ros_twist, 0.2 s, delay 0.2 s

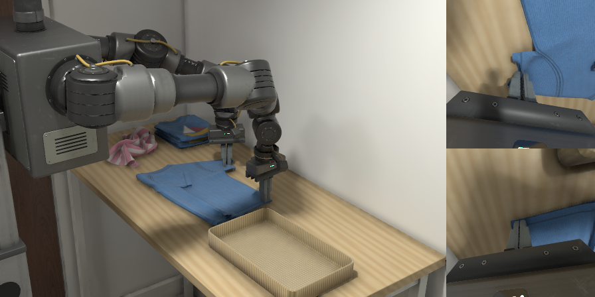R 607 -142 15, 1 0 -100, -100 -8 -1, 0. L 654 109 14, 1 -1 -100, -87 50 -1, 4. Base. Camera -408 -1358 867, 53 74 -41, 81 -58 0

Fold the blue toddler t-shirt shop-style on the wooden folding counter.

right_twist: {linear: {x: -0.001, y: 0.002, z: -0.005}, angular: {x: 0.00, y: 0.00, z: 0.00}}
right_gripper: {position: 0.005}
left_twist: {linear: {x: 0.000, y: 0.000, z: 0.000}, angular: {x: 0.00, y: 0.00, z: 0.00}}
left_gripper: {position: 0.006}
cmd_vel: {linear: {x: 0.000, y: 0.000}, angular: {z: 0.00}}
